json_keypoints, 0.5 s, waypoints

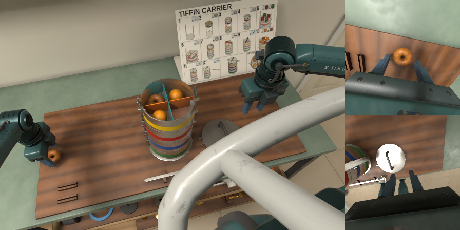R 415 -254 194, 1 0 -100, -11 -99 0, 36. L 571 384 42, 0 0 -100, 99 -14 0, 66. Base. Camera 129 99 748, 52 -18 -83, -35 -94 -2
{"right": {"points": [414.1, -253.9, 314.3, 417.9, -226.0, 194.2, 411.8, -282.0, 194.3]}, "left": {"points": [570.6, 384.8, 162.0, 613.3, 378.3, 42.1, 528.3, 390.5, 41.9]}, "base": [0.0, 0.0, 0.000]}

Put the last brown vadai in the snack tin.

{"right": {"points": [413.9, -254.1, 314.2, 417.6, -226.3, 194.2, 411.5, -282.2, 194.3]}, "left": {"points": [570.7, 384.8, 151.5, 604.9, 379.6, 31.6, 537.2, 389.3, 31.4]}, "base": [-0.2, -0.2, 0.000]}
